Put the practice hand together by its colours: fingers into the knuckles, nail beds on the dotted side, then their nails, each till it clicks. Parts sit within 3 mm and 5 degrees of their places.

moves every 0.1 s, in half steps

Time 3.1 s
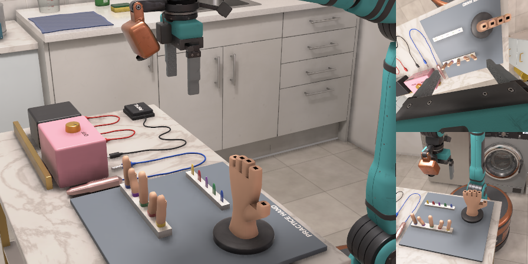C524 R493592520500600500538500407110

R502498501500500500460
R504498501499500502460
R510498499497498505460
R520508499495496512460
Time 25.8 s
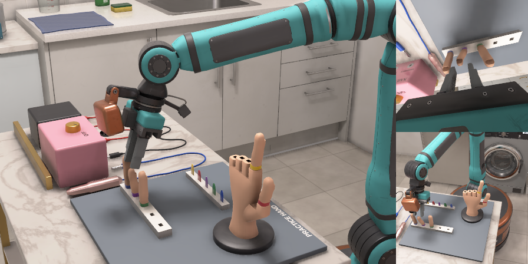C524 R463644535472595485546500411028

hold
R502498499
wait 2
R502506499
R502520501
R502534501
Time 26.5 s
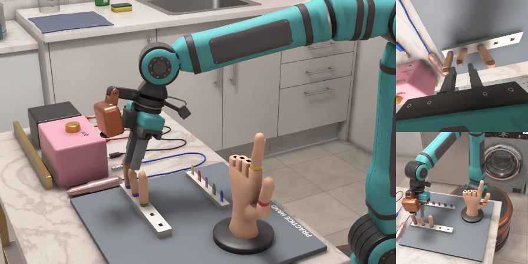C524 R463645535472595485546500411028

R502536501
R504530501
hold
R504506499500500500472
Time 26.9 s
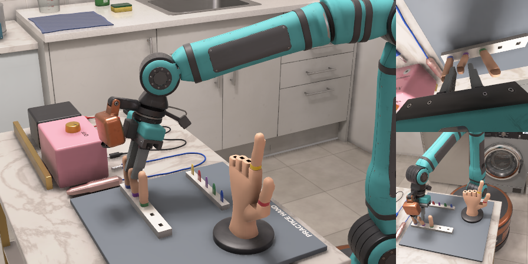C524 R463650536472595485546500411028

hold
R502500499
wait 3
R502490499
R502472499
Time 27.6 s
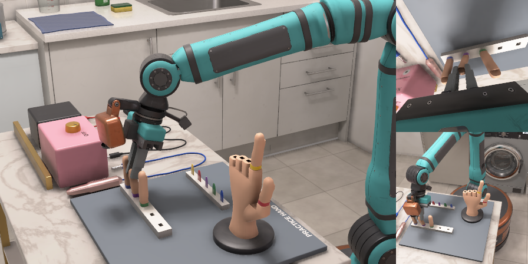C524 R464650535472595485546500411015

R504442499
R509410496
R520388491
R535378483
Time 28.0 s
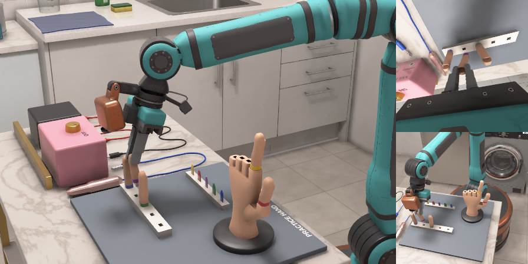C524 R464639535472595485546500411015

R550378477
R562382469
R573390464
R582398460
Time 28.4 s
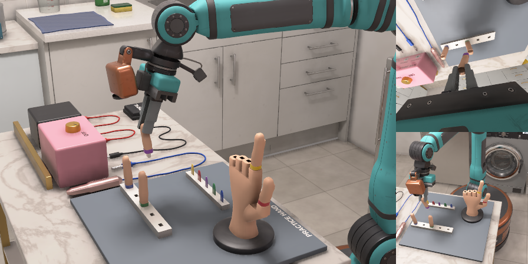C524 R473619530471595486546500411015

R590408456
R595414452
R598418449
R602424448
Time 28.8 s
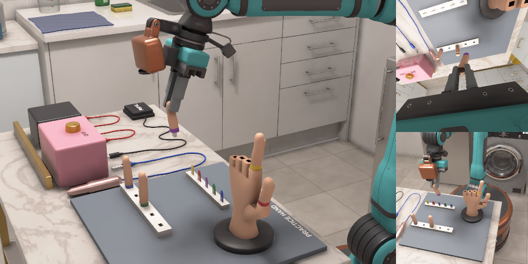C524 R486606524471595486546501411015

R604426448
R604428448
R601434451498500501500
R594442455
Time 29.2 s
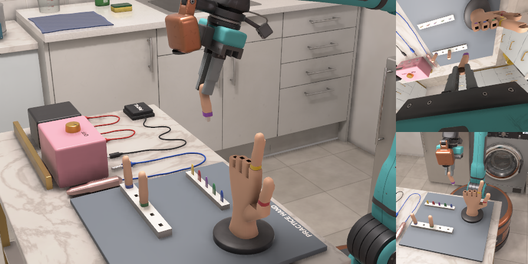C524 R503594515471595486546501411015

R577456463
R557472473
R537488482
hold
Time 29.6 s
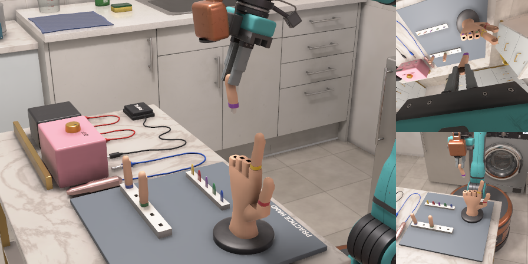C524 R516587509471595485546500411015

hold
hold
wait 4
R502506501
R502520501
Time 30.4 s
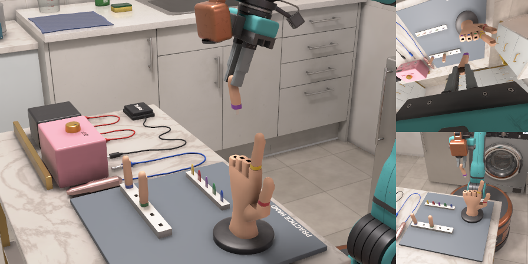C524 R517588508471595485546500411015

R502546501
R502574501
R502592501
R502592501
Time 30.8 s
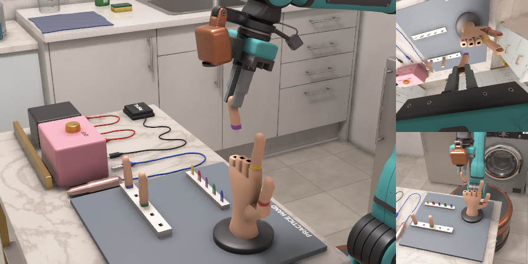C524 R517600508471595485546500411015

R502578501
R502560501
R502542501
R502528501
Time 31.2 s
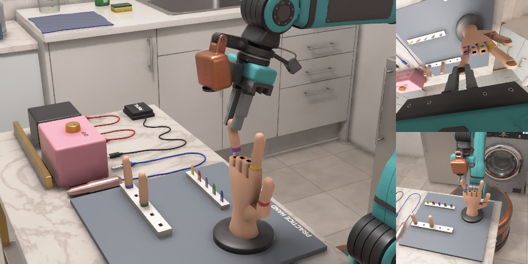C524 R517611508471595485546500411015

R502518501
hold
hold
hold
hold
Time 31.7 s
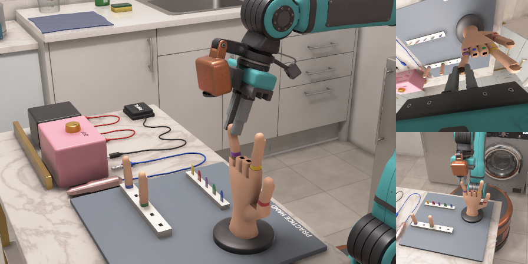C524 R517612508471595485546500411015

R502508501
R500518500
R500524500
R500526500
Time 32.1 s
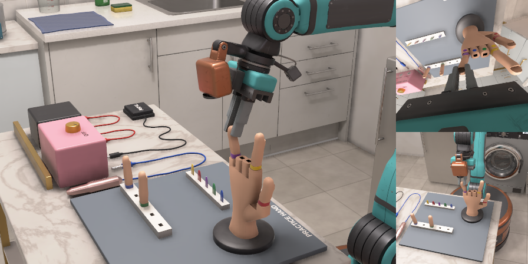C524 R517614508471594484546500411015

hold
hold
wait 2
R502514499
R504504501
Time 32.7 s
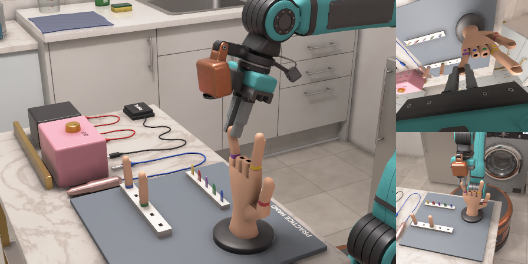C524 R517614508470594485546500411015

R504498501
R504494501
hold
R505494503
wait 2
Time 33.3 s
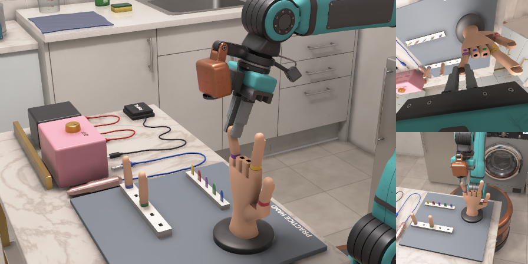C524 R517614508471594485546500411015

R504494501499498498510
R504494501499498498506
hold
hold
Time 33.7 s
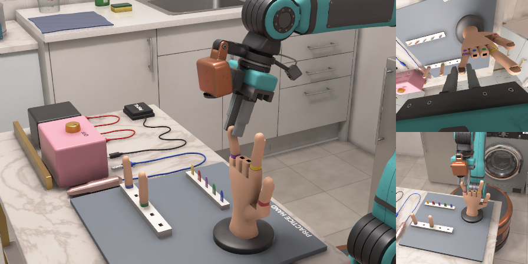C524 R517613508471595485546500411021

hold
hold
R502494501
R501478502
R497458503
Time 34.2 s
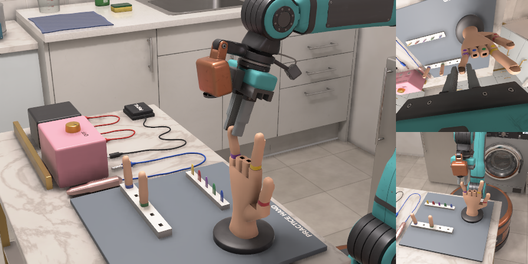C524 R517612508472595485546500411021

R483444513
R465446524
R435470542
R409502555500500500508
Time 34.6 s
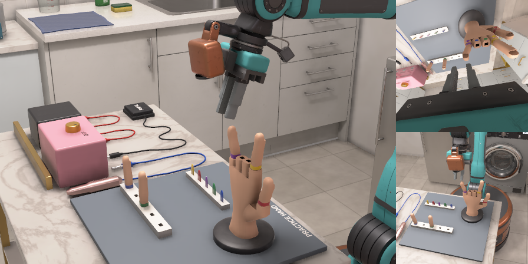C524 R512604512472595484547500411021

R396534567
R392552570
R394562569
R394570567
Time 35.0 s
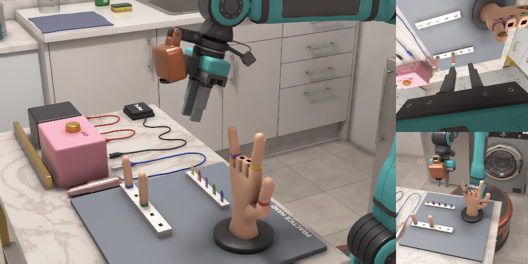C524 R494611522472595484547499412029

R396572567502502501500
R398576566
R399576566
R401578563
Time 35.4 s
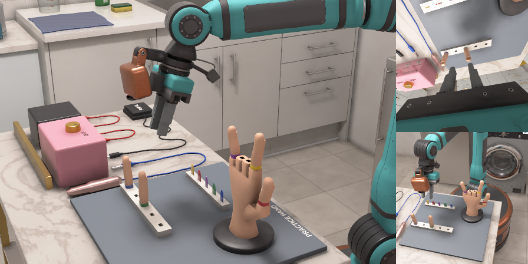C524 R477624533472595485546500411029

R406574560
R417570553
R438556541
R462542527
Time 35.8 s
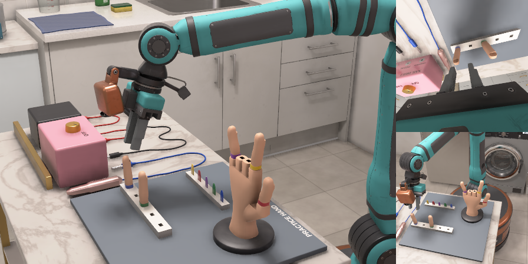C524 R462636542472595485546500411029

R481524513
hold
hold
hold
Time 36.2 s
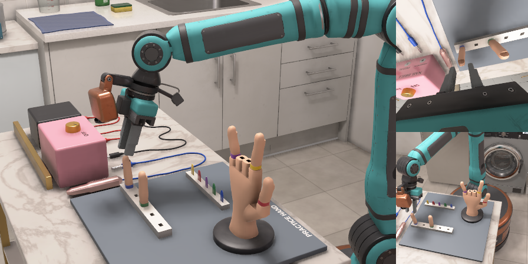C524 R459640544471595485546500411029

hold
R502504499
R502520499
R502532499
R502536499
